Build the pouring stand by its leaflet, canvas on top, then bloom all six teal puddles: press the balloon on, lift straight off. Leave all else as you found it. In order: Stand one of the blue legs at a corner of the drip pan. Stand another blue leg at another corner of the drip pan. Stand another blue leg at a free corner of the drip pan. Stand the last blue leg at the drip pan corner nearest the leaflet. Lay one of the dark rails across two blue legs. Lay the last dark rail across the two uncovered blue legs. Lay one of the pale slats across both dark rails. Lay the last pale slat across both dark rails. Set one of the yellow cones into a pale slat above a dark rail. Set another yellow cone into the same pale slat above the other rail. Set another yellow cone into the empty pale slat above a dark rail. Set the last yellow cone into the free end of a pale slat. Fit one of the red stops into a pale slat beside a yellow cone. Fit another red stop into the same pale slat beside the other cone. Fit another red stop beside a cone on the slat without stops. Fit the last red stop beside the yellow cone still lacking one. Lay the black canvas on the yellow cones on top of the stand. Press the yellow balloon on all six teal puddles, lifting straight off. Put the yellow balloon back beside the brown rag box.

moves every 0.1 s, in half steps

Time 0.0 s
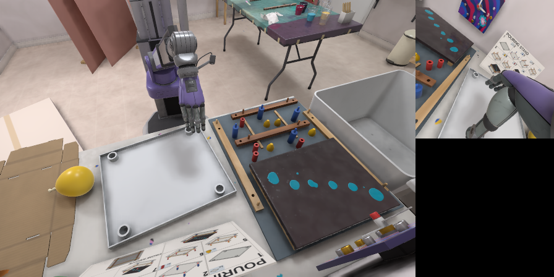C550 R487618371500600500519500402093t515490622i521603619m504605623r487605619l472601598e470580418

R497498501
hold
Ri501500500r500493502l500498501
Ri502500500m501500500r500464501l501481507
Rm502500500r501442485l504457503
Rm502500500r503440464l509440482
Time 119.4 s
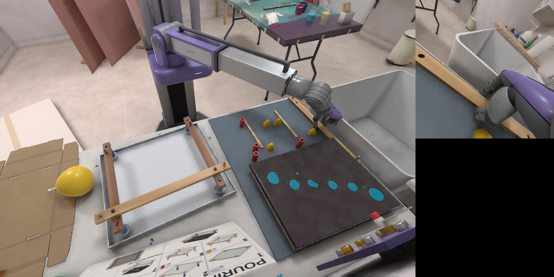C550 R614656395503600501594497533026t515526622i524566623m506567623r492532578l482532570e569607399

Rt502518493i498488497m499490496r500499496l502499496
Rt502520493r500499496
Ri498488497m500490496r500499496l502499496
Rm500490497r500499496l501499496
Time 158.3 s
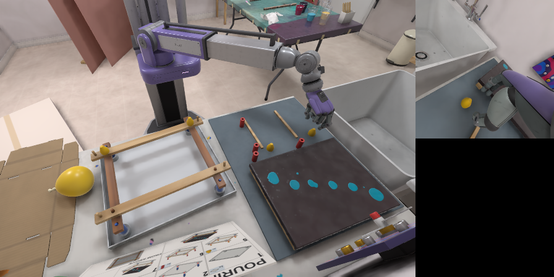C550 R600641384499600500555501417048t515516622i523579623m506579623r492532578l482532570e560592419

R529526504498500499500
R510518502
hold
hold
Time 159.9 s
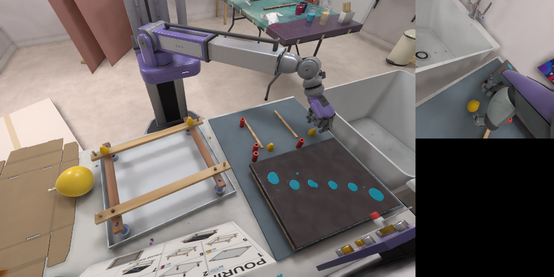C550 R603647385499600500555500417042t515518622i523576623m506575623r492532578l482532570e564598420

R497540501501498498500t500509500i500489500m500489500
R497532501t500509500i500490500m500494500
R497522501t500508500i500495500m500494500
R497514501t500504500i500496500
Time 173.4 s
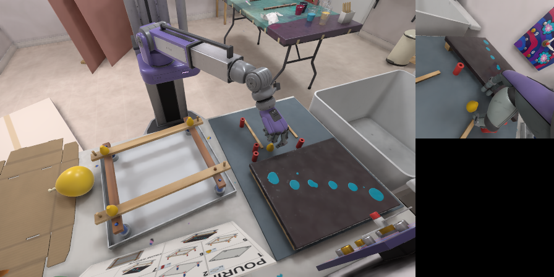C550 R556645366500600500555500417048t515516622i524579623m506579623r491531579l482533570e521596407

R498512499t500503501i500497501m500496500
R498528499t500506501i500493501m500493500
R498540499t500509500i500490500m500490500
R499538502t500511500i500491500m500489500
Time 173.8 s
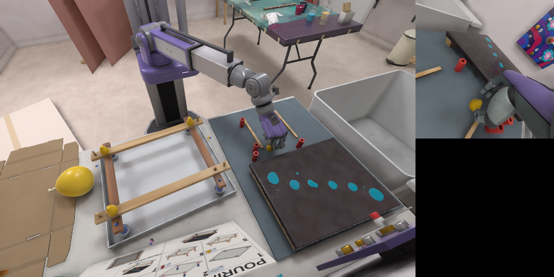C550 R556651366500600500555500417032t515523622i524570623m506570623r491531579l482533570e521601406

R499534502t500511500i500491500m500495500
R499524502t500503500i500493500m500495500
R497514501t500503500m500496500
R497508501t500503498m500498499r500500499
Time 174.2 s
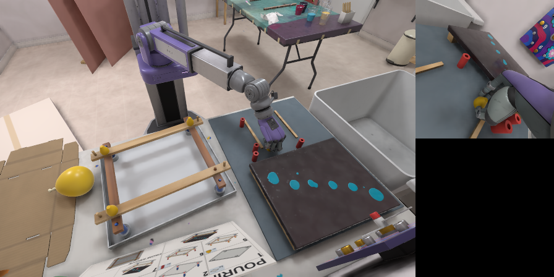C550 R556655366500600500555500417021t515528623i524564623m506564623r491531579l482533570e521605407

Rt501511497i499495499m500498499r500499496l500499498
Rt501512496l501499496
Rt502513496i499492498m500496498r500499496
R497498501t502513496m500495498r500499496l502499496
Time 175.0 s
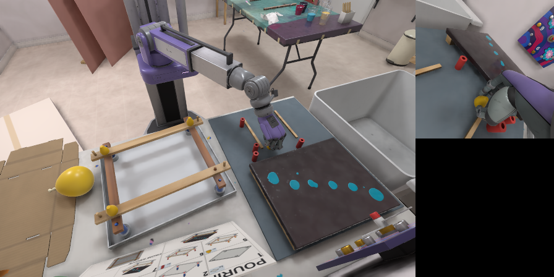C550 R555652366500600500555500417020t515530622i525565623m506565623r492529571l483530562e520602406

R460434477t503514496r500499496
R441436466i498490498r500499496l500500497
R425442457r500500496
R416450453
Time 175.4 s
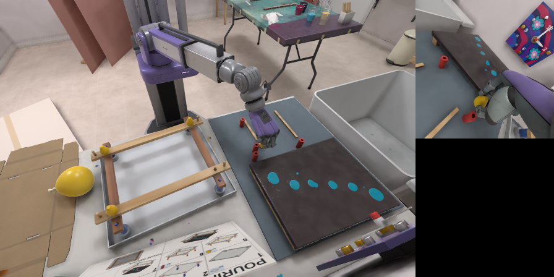C550 R543638358500600500555500417020t516530622i525565623m506565623r492528566l483530558e512592401

R413456449
R410460447r500500497
R410460447t502516495i498489498m500494498
R408460447t502514495i498490498m500495498l501500500
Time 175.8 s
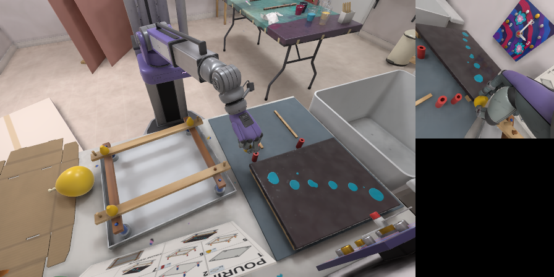C550 R526631347500600500556500417020t515530622i525564623m506564623r492528565l483531557e497585391

R410460447t502516495m500494498
R411464450t503518494i498489498m500493498
R411472450t503520493i498488497m499492497
R414482452
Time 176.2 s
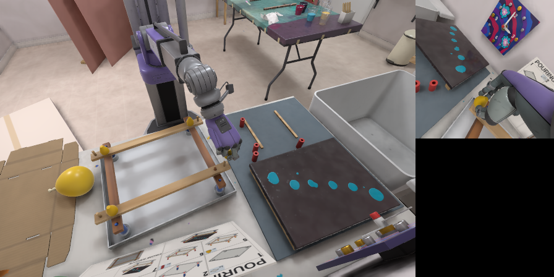C550 R509625336500600500556500417019t516530622i525564623m506564623r492528564l483530557e483580382

R431500459
R449516472i497488497m500493497
R472524485t503518494i497489498m500494498
R487522494t502514495i498491498m501496498
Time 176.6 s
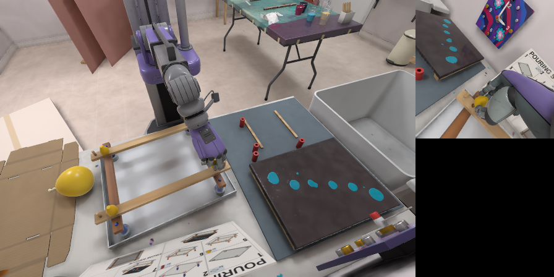C550 R500628331500600500556500417019t516530622i524565623m506564623r492528564l483530557e474581376

R497512501
hold
Rm500496499
R499498502
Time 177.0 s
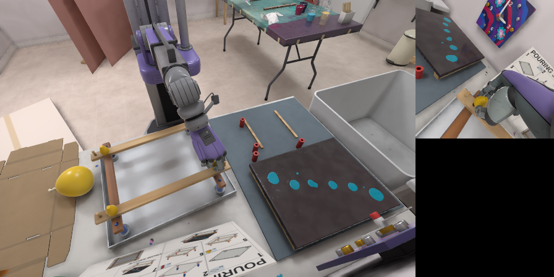C550 R500629331500600500555500417020t516530622i524564623m506564623r492528564l483530557e474583376

hold
hold
hold
hold
R499498502
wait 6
R499502502503500499500
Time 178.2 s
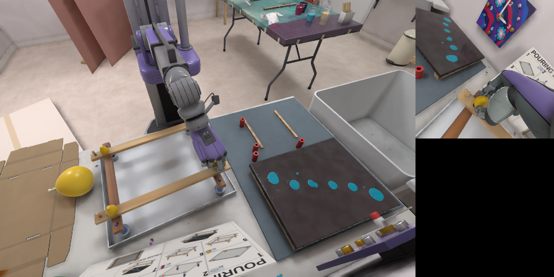C550 R500629331500600500555500417020t516530622i524564623m506564623r492528564l483530557e474583376

R497508501503500497500
R497516501503500497500
R497522501
R499522502
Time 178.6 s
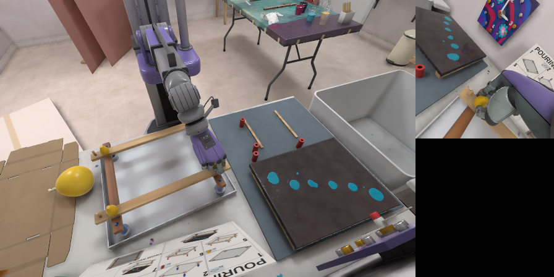C550 R500633331501600502555501417020t516530622i524564623m506564623r492528564l483530557e473586375

R497518501
hold
R497502501
Rt502516495i498490498m500495498
Rt502518494i498489498m500494498
Rt503520493i498488497m500493498
Rt501510497i499494499m500497499r500500499
Rt500499500i499500500m500501500r500500499
Ri500501500r499500500
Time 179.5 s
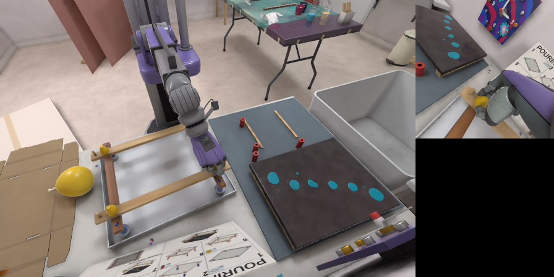C550 R500635331501600502555501417022t515528622i524565623m506565623r492528565l483531557e473588375

Rt500499500m500501500r499500500
Ri500501500m500501500r500500499
Rt500499500i500501500m500502500r500500499
Rt500495500i500506500m500505500r500500501l500500501
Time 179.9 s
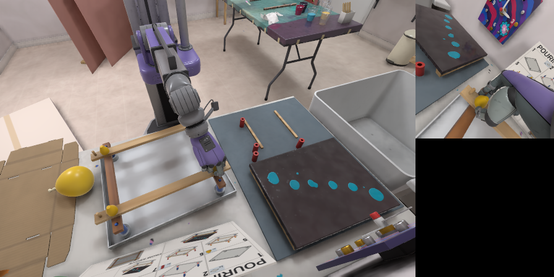C550 R500635331501600502555501417025t515527622i524567623m506567623r492528565l483530557e473588375

R499496502t500492500i500510499m500508500r500501506l500500506
Rt500492500m500508500l500499507
Rt500496500l499501508
Rm500503500r499501503l500501505
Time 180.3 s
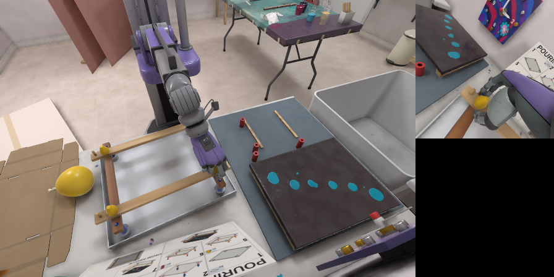C550 R500635331501600502555501417042t515519622i524576622m507575623r492529571l482530564e473588375

Rr499501503
Rr499501503l500501502
Rr500501503l500501502
R497496501r500501503l500501502
Rr500501503l500501502
R497494501l500501503
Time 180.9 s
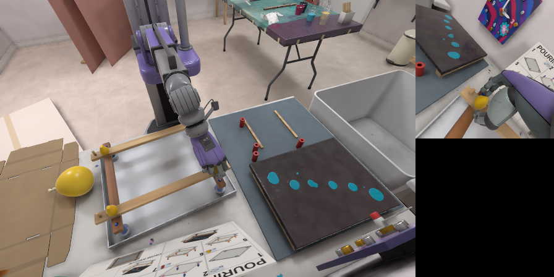C550 R500635331501600502555501417042t515519622i524576622m507576623r491531577l482532568e473588375

R499492502
R499484502l500500502
R503478503500498500500
R514470509500494500500
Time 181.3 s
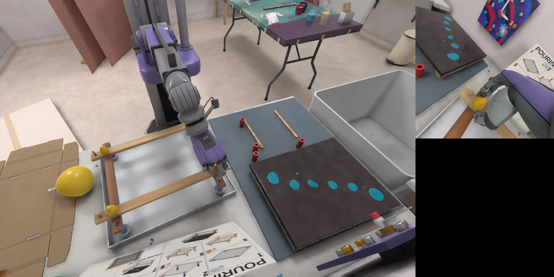C550 R500632331501600502556501417042t515519622i524576622m507576623r491532578l482532570e473585375

R532464517499488502500
R556464526497480503500
R579474534497472503500
R595488542497466503500
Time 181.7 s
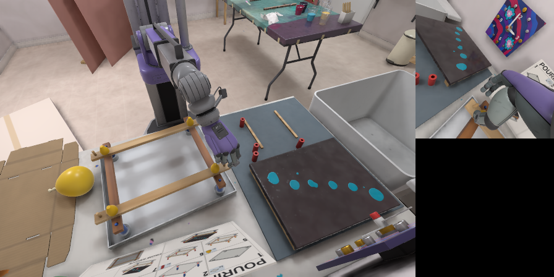C550 R511626336499600500566501425042t515519622i524576622m507576623r491532578l482532570e481580377

R603498545497464503500
R603502545497462503500
R603506545495462502500
R603508545495462502500
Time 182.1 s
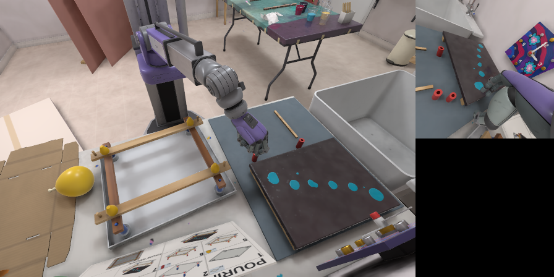C550 R529626343497600498581501441042t515519622i524576622m507576623r491532578l482532570e496581381

R602508547496464500500
R600508546496464500500
R602510547496462500500
R603510545496462500500
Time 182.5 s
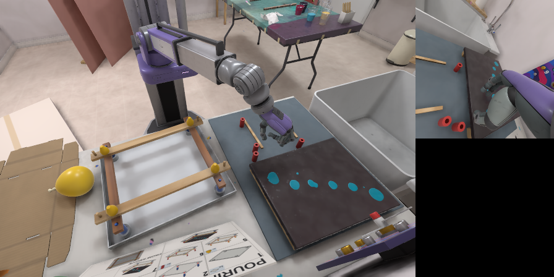C550 R552629354497600492594501467042t515519622i524576622m507576623r491532578l482532570e513583384

R603510545496464500500
R599514543494464499500
R596518544494464499500
R587526540496468498500
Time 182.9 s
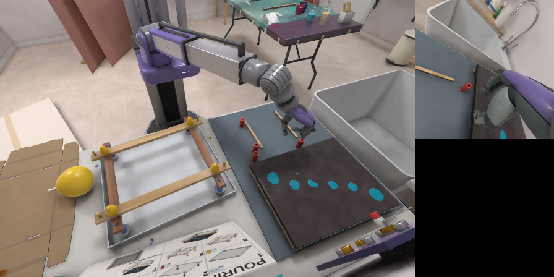C550 R573632363498599488600501492042t515519622i524576622m507576623r491532578l482532570e530585387

R573530533496474498500
R547532522496482498500
R525528514498490499500
R506518505
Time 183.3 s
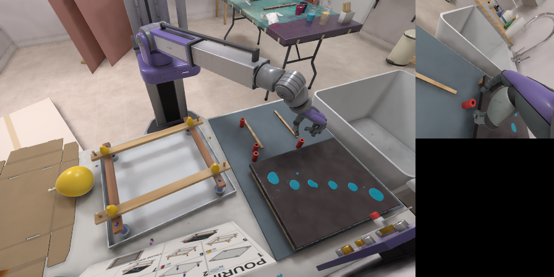C550 R584639368500599486600500506042t515519622i524576622m507576623r491532578l482532570e539591389

R501506503501498498500
hold
hold
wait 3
R496496500
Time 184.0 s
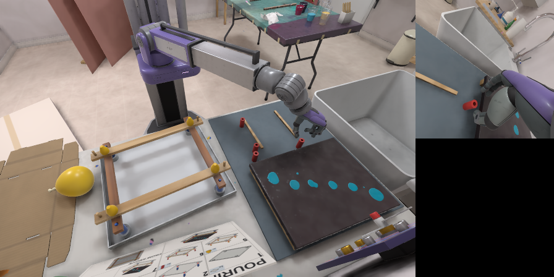C550 R584640368501599486600500507042t515519622i524576622m507576623r491532578l482532570e539592388

hold
hold
hold
R497512501t500504500i499497501m500497500
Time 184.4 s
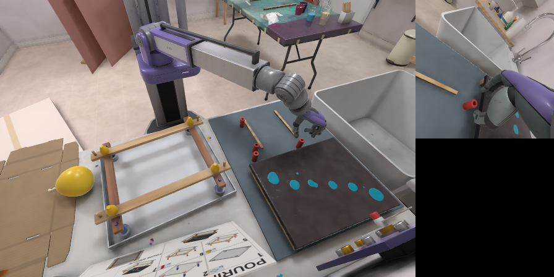C550 R584640368501599486600500507042t515519622i524576622m507576623r491532578l482532570e539592388

R499526502t500507500i499494501m500493500
R499536502t500510500i500491500m500490500
R499536502t500511500i500489500m500489500
R497530501500502500500t500510500m500489500
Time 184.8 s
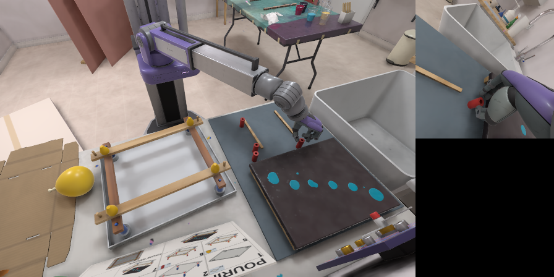C550 R584648368501599486600500507020t515531622i524566623m507564623r491532578l482532570e539598388

R497522501t500504500i500494500m500495500
R497512501i500495499
R499506502t500505498i500497500m500498499r500499499l501500500
Rt501512495i499496499m499495498r500499496l501499497
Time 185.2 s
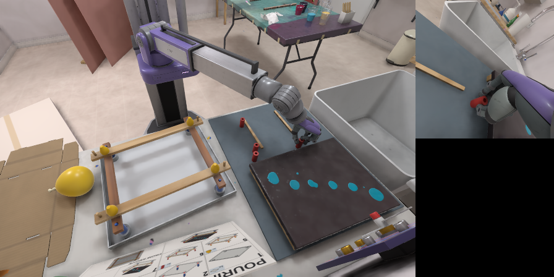C550 R584650368501599486600500506013t515533622i524562623m507561623r491531578l482532570e539601388

Rt502514494i499495499m499494497l502499496
R498498499t502513495i499493498m500493497r500499496
R498496499t501511496m500493497r500499496l502500496
R496488500r500499496l501499496
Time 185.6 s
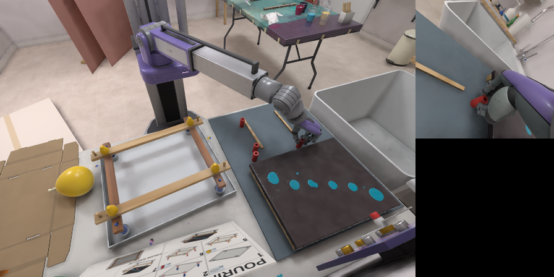C550 R584650368501599486600500506011t515535621i524562623m506560622r492530573l483531565e539601388

R492474498500502500500r500499496l501499496
R479458493500508500500r500499496l501499496
R464446488500516500500r500499496l501500497
R443444480500524500500r500499496l501500498
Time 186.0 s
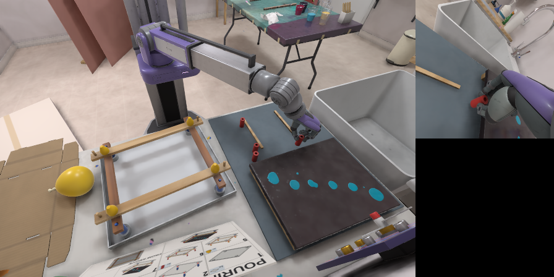C550 R580642366500599486600500498011t515535621i524562622m506560622r492529569l484530560e536595388

R428446474500530500500r500499496l500501498
R420454468499536502500
R417458466497538501500r500500496l500501499
R414462467498538499500t501513495i498492498m500492497l500501499
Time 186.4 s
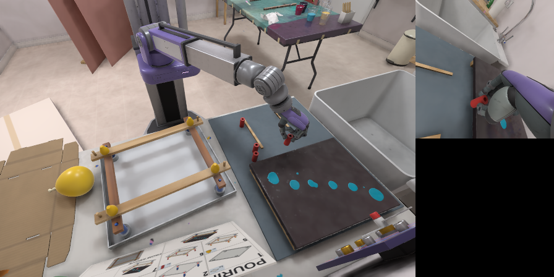C550 R564634359496599486597500474011t515535621i524562622m506560622r492528566l483531557e524587389

R414466467500538500500t502515495i498491498
R415466465500538500500t502517493i498490497m500491496r500501497
R415468465499538502500m499491496
R414466467499538502500
